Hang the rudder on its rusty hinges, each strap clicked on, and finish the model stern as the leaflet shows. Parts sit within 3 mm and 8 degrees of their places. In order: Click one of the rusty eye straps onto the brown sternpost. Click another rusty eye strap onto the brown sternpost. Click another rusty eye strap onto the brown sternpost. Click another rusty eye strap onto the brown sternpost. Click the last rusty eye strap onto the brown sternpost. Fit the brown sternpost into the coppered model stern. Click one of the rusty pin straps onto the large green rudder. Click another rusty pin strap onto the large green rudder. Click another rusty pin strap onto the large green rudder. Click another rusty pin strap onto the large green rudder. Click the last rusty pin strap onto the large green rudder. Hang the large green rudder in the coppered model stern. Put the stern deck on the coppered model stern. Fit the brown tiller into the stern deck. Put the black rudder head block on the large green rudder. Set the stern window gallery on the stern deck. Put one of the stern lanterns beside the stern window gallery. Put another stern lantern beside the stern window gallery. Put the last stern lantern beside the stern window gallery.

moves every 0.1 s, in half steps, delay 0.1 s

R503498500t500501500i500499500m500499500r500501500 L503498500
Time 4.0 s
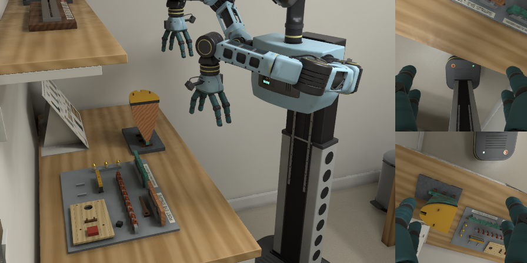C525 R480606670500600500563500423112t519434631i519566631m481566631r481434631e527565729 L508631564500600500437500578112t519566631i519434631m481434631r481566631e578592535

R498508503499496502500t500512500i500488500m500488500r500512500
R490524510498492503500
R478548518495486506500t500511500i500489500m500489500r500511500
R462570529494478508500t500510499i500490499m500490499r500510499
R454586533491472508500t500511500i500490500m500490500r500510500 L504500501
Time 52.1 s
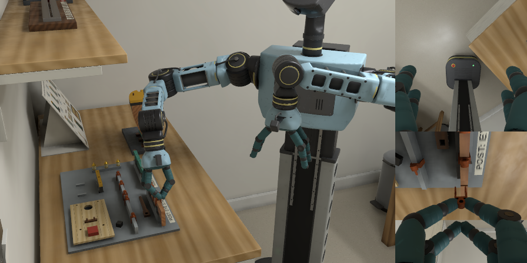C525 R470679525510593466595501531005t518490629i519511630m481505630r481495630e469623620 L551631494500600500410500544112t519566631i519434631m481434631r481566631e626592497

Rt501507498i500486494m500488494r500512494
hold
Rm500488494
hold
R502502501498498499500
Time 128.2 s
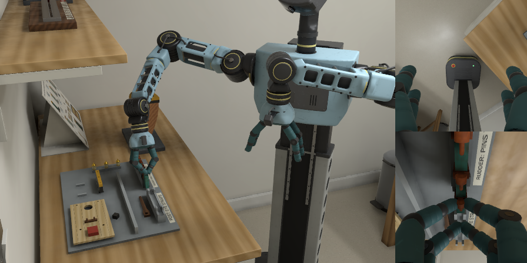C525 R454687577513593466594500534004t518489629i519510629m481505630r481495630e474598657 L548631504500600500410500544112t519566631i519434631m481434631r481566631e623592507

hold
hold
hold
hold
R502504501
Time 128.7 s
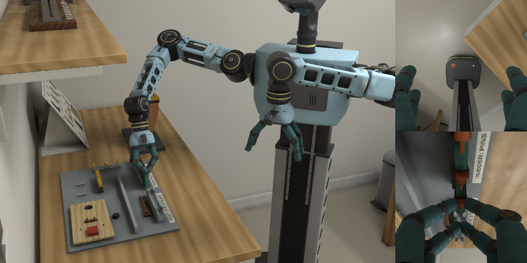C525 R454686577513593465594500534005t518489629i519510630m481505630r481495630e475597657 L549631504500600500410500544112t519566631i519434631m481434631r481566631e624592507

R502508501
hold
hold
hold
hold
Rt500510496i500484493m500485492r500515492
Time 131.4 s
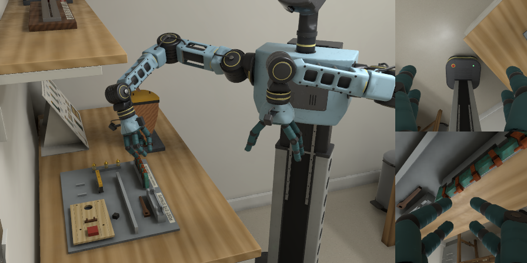C525 R450675591534593489532500595022t518481631i519519631m481519631r481481631e474600656 L549631504500600500410500544112t519566631i519434631m481434631r481566631e624592507

R488492544500414503500
R488494544500416503500
R488496544500416503500
R487498546500416503500
R488498544499416502500
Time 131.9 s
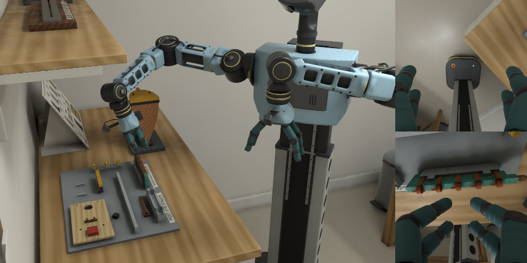C525 R447674600533594510471500596022t518481631i519519631m481519631r481481631e473602655 L549631504500600500410500544112t519566631i519434631m481434631r481566631e624592507

R490500545499416502500
R490502545499414502500
R490504545499414502500e509492515
R488504544499416502500e511488516
R488506544500416500500
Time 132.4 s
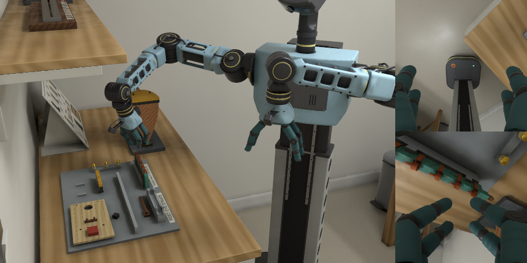C525 R444675610520595526421500561022t518481631i519519631m481519631r481481631e474599657 L549631504500600500410500544112t519566631i519434631m481434631r481566631e624592507

R488508544500416500500
R488512544499416502500
R488514541499418502500
R488514541499420502500
R490512535498432499500
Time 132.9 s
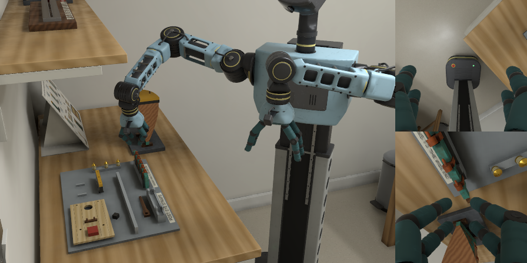C525 R440677619502595532400500505022t518481631i519519631m481519631r481481631e478594661 L549631504500600500410500544112t519566631i519434631m481434631r481566631e624591507

R493510528498446499500
R496506518500466500500
R500502510500482500500
hold
R502498501
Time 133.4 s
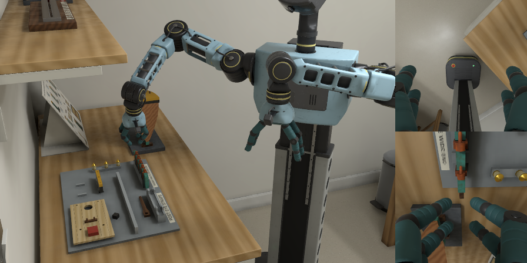C525 R438679625491595530405500469022t518481631i519519631m481519631r481481631e481590664 L549631504500600500410500544112t519566631i519434631m481434631r481566631e624591507

hold
hold
R503514500t500499500i500501500m500501500r500499500
R502528501499500502500
R502540501
R502544501
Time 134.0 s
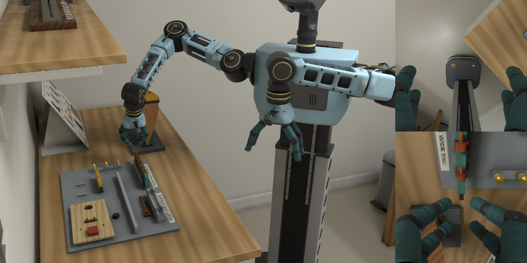C525 R438681625491595530405500468023t518481631i519520631m481519631r481481631e481590663 L549631504500600500410500544112t519566631i519434631m481434631r481566631e624591507

R503542500
R504538501
R504524501
hold
hold
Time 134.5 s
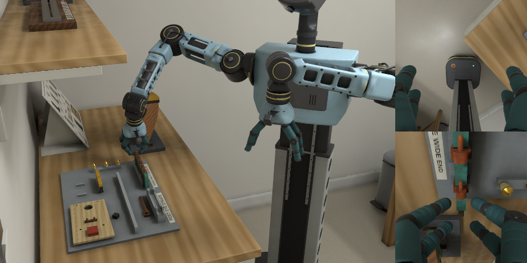C525 R438690625490595529405500468024t518480631i519520631m481520631r481480631e478593661 L549631504500600500410500544112t519566631i519434631m481434631r481566631e624591507

hold
Rt500505500i500495500m500495500r500505500
hold
Ri500495500m500495500
Rt500505500i500495500m500495500r500505500
Rt501505500i500495500m500495500r500505500
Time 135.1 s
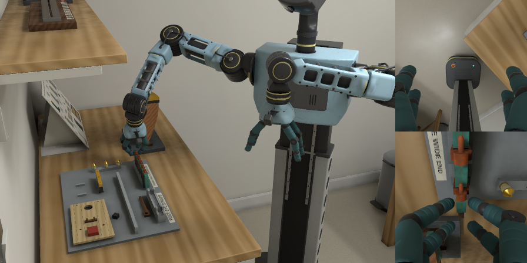C525 R438690625490595529405500468015t518484631i519516631m481516631r481484631e478594661 L549631504500600500410500544112t519566631i519434631m481434631r481566631e624591507

Ri500495500m500495500
Rt501500500i500497500m500495500r500505500
Ri500500499m500495500r500505500
Ri500500499m500495500
Rm500495500r500505500
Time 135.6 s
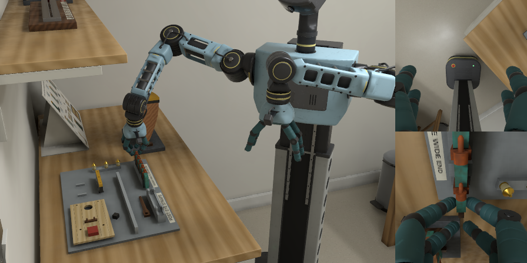C525 R438690625490595529405500468010t519487631i519513632m481509631r481491631e478593661 L549631504500600500410500544112t519566631i519434631m481434631r481566631e624591507

Rt499503499i500495499m500497499r500503499
Rt499508497i500487496m500490495r500510495
Rt500512495i500481492m500484491r500516491
Rt500513494i500480491m500483490r500517490
R502496501t500513494m500483490
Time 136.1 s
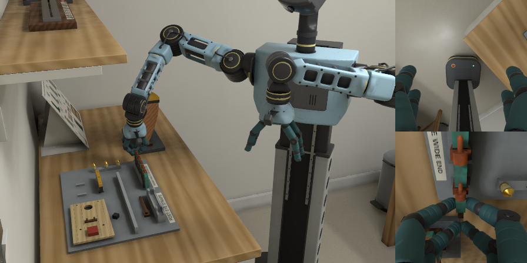C525 R438690625490595529405500468007t519488631i519511631m481505630r481494630e478594661 L549631504500600500410500544112t519566631i519434631m481434631r481566631e624591507

R502486497
R505472494
R507456488496500499500e512494514
R509446485492500497500
R511436476484500495500
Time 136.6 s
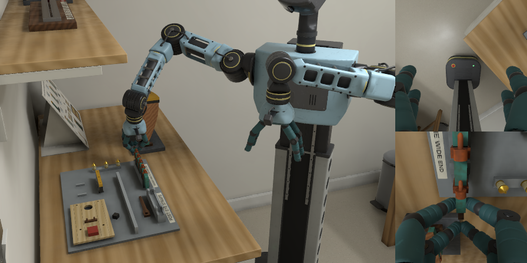C525 R438687624490595529405500468006t518489630i519511631m481505630r481494630e479592662 L549631504500600500410500544112t519566631i519434631m481434631r481566631e624591507

R512430471476500492500
R517424462469500488500
R518422454464500487500
R521424448463500486500
R523428442460500486500t500512495i499480490
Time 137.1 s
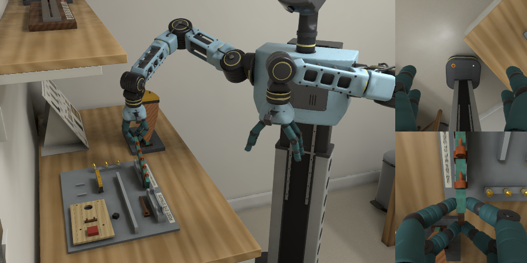C525 R441671615496599510405499468006t518489630i519511631m481505630r481494630e485589667 L549631504500600500410500544112t519566631i519434631m481434631r481566631e624592507

R525436436460500486500
R527442430460500486500
R529448424461500485500
R530454419461500485500
R532456416463500486500
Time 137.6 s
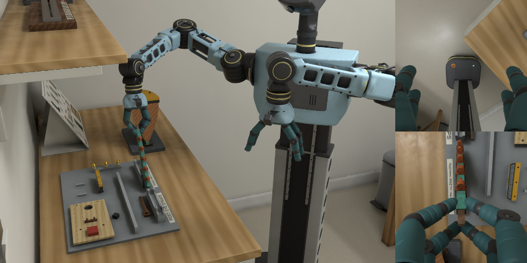C525 R445660602504599485405499468006t518489630i519511631m481505630r481494630e488589671 L549631504500600500410500544112t519566631i519434631m481434631r481566631e624592507

R533454419469500488500
R525442438488500496500
R518430461508500503500t501511496i499480490
R512428479522500507500i499481490e467512467
R508434486528500509500i499481490
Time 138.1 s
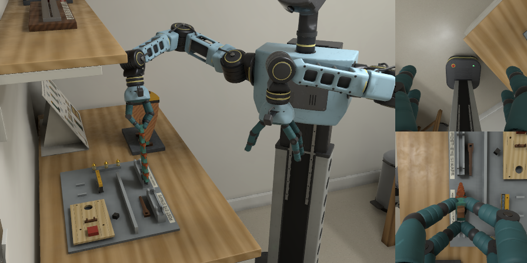C525 R450649587510595470405500468004t518490630i519510631m481505630r481494630e485592669 L549631504500600500410500544112t519566631i519434631m481434631r481566631e624592507

R506446489528500509500i499481490
R503456492524500508500i499481490
R504468495518500506500i499481490
R504476498514500505500i499481490
R506484499i499481490
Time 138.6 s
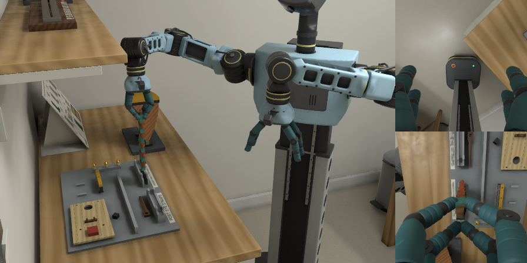C525 R451638585504599489405500468006t519489631i519511631m481505630r481494630e478595662 L548631504500600500410500544112t519566631i519434631m481434631r481566631e624592507

Ri499480490
Ri499480490
Ri499480490
Ri499480490
Ri499480490
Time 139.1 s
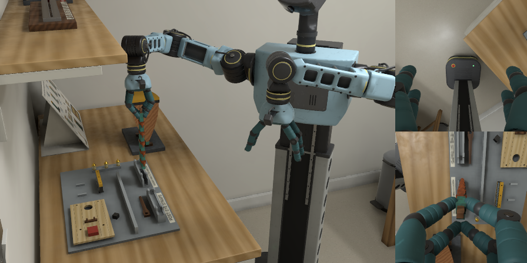C525 R451637585503600491405500468006t519489631i519511631m481505630r481494630e477596660 L549631504500600500410500544112t519566631i519434631m481434631r481566631e624592507

R506496495t499517491i499472483m500476484r500524484
R511492486t499520489i499469480m500472481r500528481
R518488474i499468480
R528484461i499468479m500472480r500528481
R539482449i499467479
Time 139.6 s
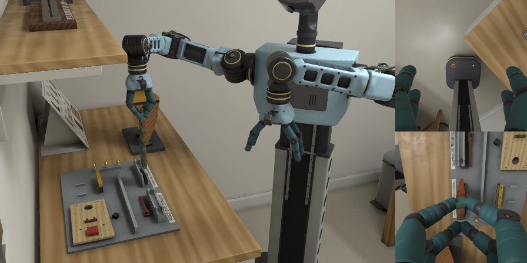C525 R453636582503600492405500468005t518490630i519511631m481505630r481495630e475598658 L549631504500600500410500544112t519566631i519434631m481434631r481566631e624592507

R552484439
R562488437i499468479
R568494439i499468479
R565500446i499468479
R559504457i499467479
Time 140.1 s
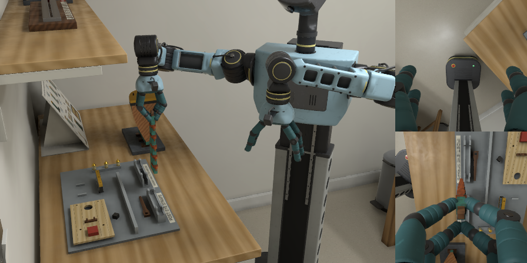C525 R463634570503600492405500468005t518489630i519511631m481505630r481495630e469607646 L549631504500600500410500544112t519566631i519434631m481434631r481566631e624592507

R547508468500500500500i499467479
R537508478i499467479
R525506487i498467479
R515502494i498467479
Ri498467479
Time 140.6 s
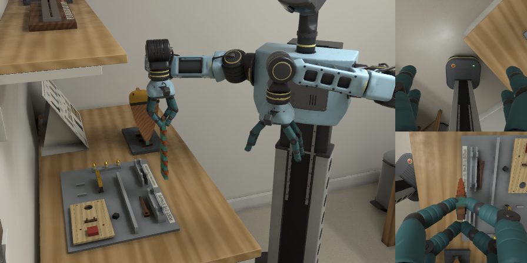C525 R471635563502600492405500468005t518489630i519511631m481505630r481495630e466613637 L549631504500600500410500544112t519566631i519434631m481434631r481566631e624592507

Ri498467479
Ri498467479
Ri498467479
Rt501520490i498467479
Ri498467479 B495498500
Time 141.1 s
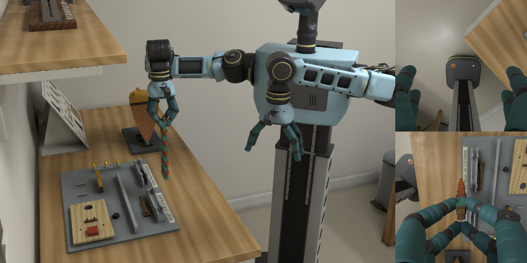C525 R471636563503600492405500468005t518489630i519511631m481505630r481495630e466613637 L549631504500600500410500544112t519566631i519434631m481434631r481566631e624592507

Ri498467479 B487494500
Ri498467479 B477489500
Ri498467479 B468485500
Ri498467479 B460481500
Ri498467479 B453478501
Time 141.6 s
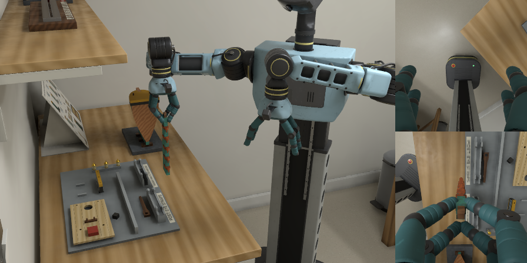C525 R472635575502600492405500468005t520490630i519511631m481505630r481495630e467613647 L549631515500600500410500544112t519566631i519434631m481434631r481566631e624591516

Ri498467479 B447475501
Ri498467479 B442473500
Rt499519490i498467479 B439472500
Ri498467479 B437471501
Ri498467478 B437471501
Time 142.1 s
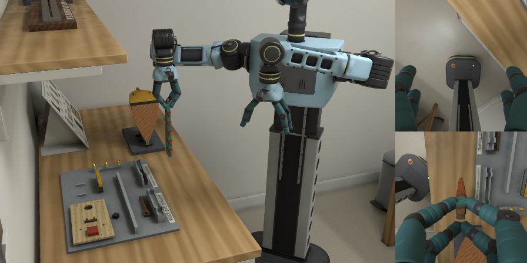C525 R472636608503600492405500468005t519489630i519511631m481505630r481495630e467613678 L550631548500600500410500544112t519566631i519434631m481434631r481566631e625591548

Ri498467478 B438471500
Ri498467478 B441473500
Ri498467478 B446475500
Ri498467478 B451477500
Ri498467478 B458480501
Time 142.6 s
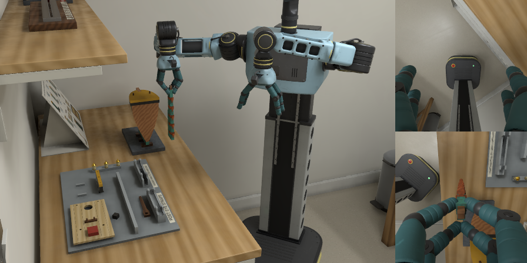C525 R473635642503600492405500468005t519489630i519511631m481505630r481495630e468613712 L550631583500600500410500544112t519566631i519434631m481434631r481566631e626592583

Ri498467478 B466484501
Ri498467478 B475489500
R504498495i498467478 B484493500
Ri498467478
Ri498467478
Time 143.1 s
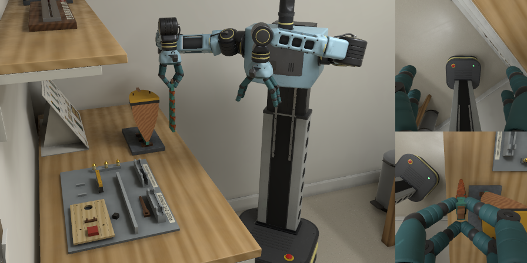C525 R473635658503600492405500468005t519489630i519511631m481505630r481495630e468613730 L551631599500600500410500544112t519566631i519434631m481434631r481566631e626592601

Ri498467478
Ri498467478
Ri498467478
Ri498467478
Ri498467478
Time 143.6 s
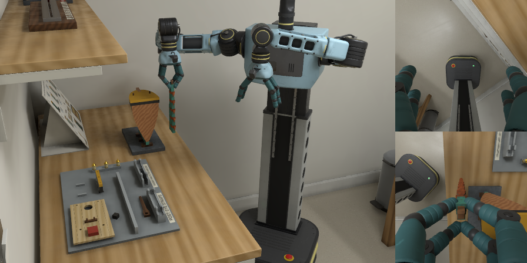C525 R473636657503600492405500468005t519489630i519511631m481505630r481495630e468613731 L551631598500600500410500544112t519566631i519434631m481434631r481566631e626592601

Ri498467478
Ri498467478
Ri498467478
Ri498467478
Ri498467478
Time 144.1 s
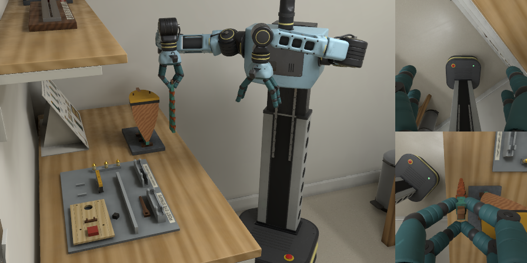C525 R473636657503600492405500468005t519489630i519511631m481505630r481495630e468613731 L551631598500600500410500544112t519566631i519434631m481434631r481566631e626592601

Ri498467478
R503498502i498467478
R500496513i497467478
R498496526i497467478
R493492545i497467478
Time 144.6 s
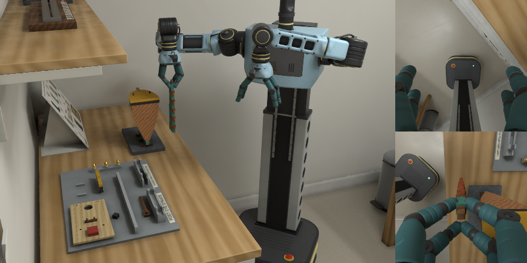C525 R473635658503600492405500468005t519489630i519511631m481505630r481495630e468613731 L551631598500600500410500544112t519566631i519434631m481434631r481566631e626592601

R487488559i497467478
R481484574i497467478
R475480587i497467478
R470480601i497467478
R466480613i497467478
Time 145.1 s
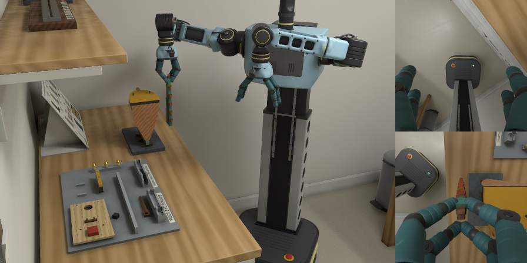C525 R469633672502600492405500468005t519489630i519511631m481505630r481495630e474601747 L551631598500600500410500544112t519566631i519434631m481434631r481566631e626592601

R461482622i497467478
R456486625i497467478
R447498623503502500500t501519491i497467478e574480565
R439510617i497467478e559496551
R427526597i497467478
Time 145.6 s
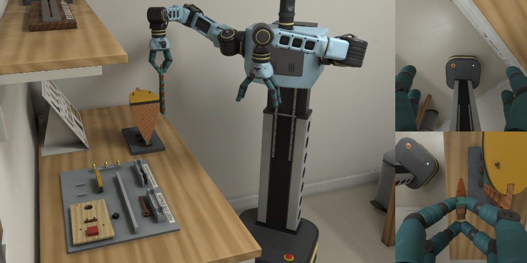C525 R460631696503600491405500468005t519489630i519511631m481505630r481495630e492588767 L551631598500600500410500544112t519566631i519434631m481434631r481566631e626592601

R418536576i497467478
R418544547i497467478
R422546525i497467478
R435542508i497467478
R447536497i497467478
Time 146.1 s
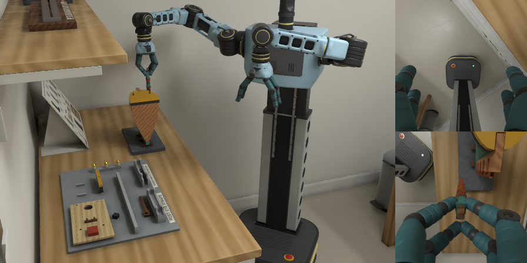C525 R443639709504600492405501468005t520489631i519511631m481505630r481495630e495589770 L551631598500600500410500544112t519566631i519434631m481434631r481566631e626592601

R462528493i497467478
R473520492i497467478
R485510493i497467478
Ri497467478
Ri497467478
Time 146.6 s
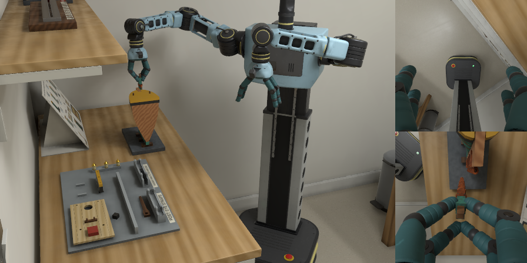C525 R435645708503600492405501469005t520489631i519511631m481505630r481495630e489591766 L551631598500600500410500544112t519566631i519434631m481434631r481566631e626592601

Ri498467478
R504498501i498467478
Ri498467478
R500498497i498467478
R494496488500496500500i498467478
R487496477500494500500i498467478
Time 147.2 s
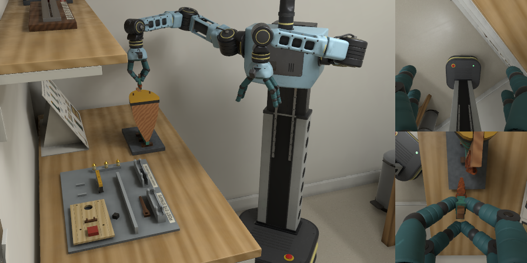C525 R435645708503600493405500468005t520489631i519511631m481505630r481495630e489591765 L551631598500600500410500544112t519566631i519434631m481434631r481566631e626592601

R483496469500492500500i498467478
R486496466502492501500i498467478
R493496467i498467478
R502498474i498467478
R506502482i498467478
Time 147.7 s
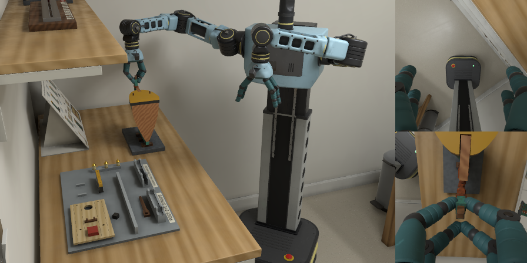C525 R432644701503600494407501464005t520489631i519511631m481505630r481495630e484594761 L551631598500600500410500544112t519566631i519434631m481434631r481566631e626592601

R507504491i498467478
Ri498467478
Ri498467478
Ri498467478
Ri498467478
Rt499519490i498467477
Ri498467477
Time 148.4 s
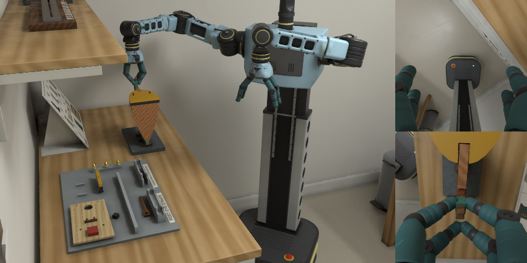C525 R432645699503600494407500464005t520489631i519511631m481505630r481495630e483594760 L551631598500600500410500544112t519566631i519434631m481434631r481566631e626592601

Ri498467478
R502498501498498499500i498467478
R502500501i498467478
R502506501498498499500i498467478
R503512502i498467478
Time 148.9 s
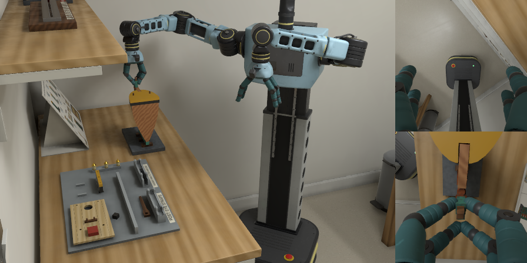C525 R432646699503600493407501463005t519489631i519511631m481505630r481495630e483594759 L551631598500600500410500544112t519566631i519434631m481434631r481566631e626592601

R504516501i498467478
R504518501i498467478
R503514500i498467478
Ri498467478
Ri498467478
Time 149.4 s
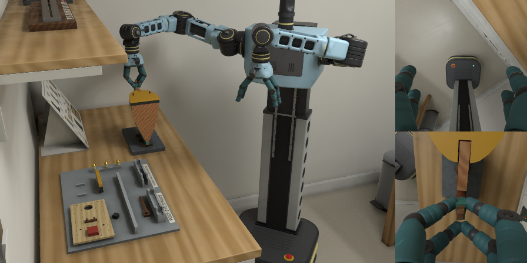C525 R432649699504600493407501463005t519489631i519511631m481505630r481495630e483594759 L551631598500600500410500544112t519566631i519434631m481434631r481566631e626592601

Rt500519491i498467478
Ri498467478
Ri498467478
R503504500500500500500t500515494i499474485m500478487r500522487
Rt500505498i499491496m500492496r500508496
Rt500499500i500501500m500501500r500499500
Rt500497500i500503500m500503500r500497500
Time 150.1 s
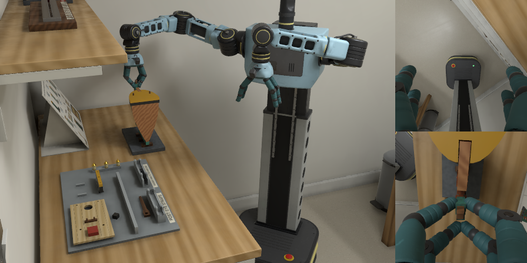C525 R432649699504600492407501463007t519488631i519511631m481505630r481494630e483595759 L551631598500600500410500544112t519566631i519434631m481434631r481566631e626592601

Rt500495500i500505500m500505500r500495500
Rt500490500i500510500m500513500r500488500
Rt500490500i500508500r500488501
R505496504t500496500i500505500m500510501
hold
